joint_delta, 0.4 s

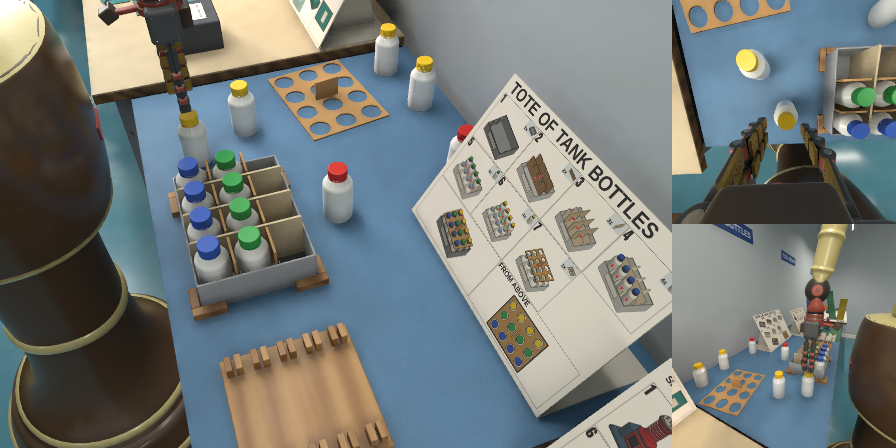R joints -10 -3 65 108 0 10 11, 347 58 162, 1 0 -100, -1 -100 0, 54. Torso joints 377. Base. Camera 322 -855 777, 22 63 -75, 94 -34 0

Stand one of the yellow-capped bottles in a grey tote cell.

R505508505494500494495500 B500500500
